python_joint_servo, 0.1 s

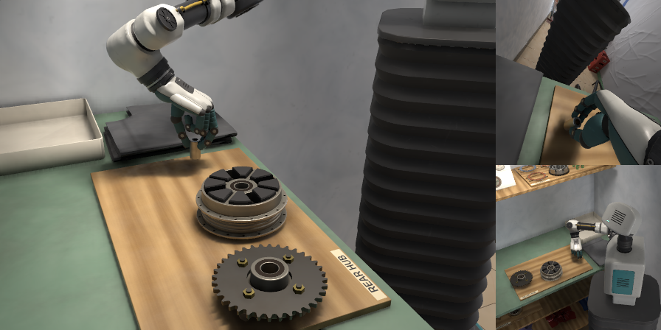R joints 1 60 82 94 -102 -111, 288 -489 64, 0 0 -100, -29 96 0, 13, tips 16 32 124, 24 61 125, 6 59 125, -10 40 61, -21 40 55. Torso joints 448. Base. Camera 1164 -125 471, -86 -25 -44, -28 96 0
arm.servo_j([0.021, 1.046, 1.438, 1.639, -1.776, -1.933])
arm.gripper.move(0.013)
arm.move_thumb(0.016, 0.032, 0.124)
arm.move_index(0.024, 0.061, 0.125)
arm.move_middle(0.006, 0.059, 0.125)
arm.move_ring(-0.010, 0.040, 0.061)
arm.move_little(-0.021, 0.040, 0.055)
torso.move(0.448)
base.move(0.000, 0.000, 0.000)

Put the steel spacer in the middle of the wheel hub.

arm.servo_j([0.041, 1.074, 1.519, 1.702, -1.722, -1.745])
arm.gripper.move(0.000)
arm.move_thumb(0.016, 0.050, 0.118)
arm.move_index(0.023, 0.054, 0.123)
arm.move_middle(0.006, 0.049, 0.120)
arm.move_ring(-0.010, 0.040, 0.058)
arm.move_little(-0.021, 0.040, 0.053)
